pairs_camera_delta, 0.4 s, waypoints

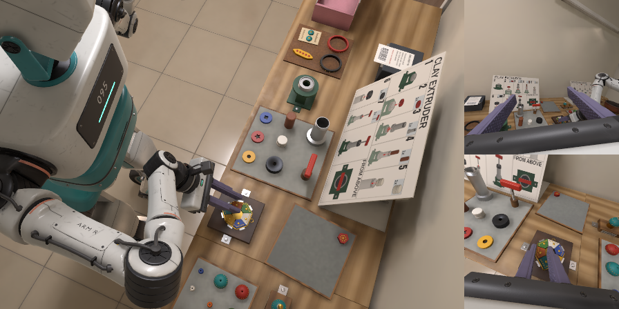R 10 132 999, 66 40 64, -15 90 -41, 27. L -83 -391 857, 68 69 -23, -67 47 -57, 128. Base. Camera 1011, 1 -41 -91

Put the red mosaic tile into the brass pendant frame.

R: position x=+135 y=+29 z=-35 rotation rx=+0.4 ry=-1.0 rz=+2.4 grip=+8 | L: position x=+0 y=+0 z=+0
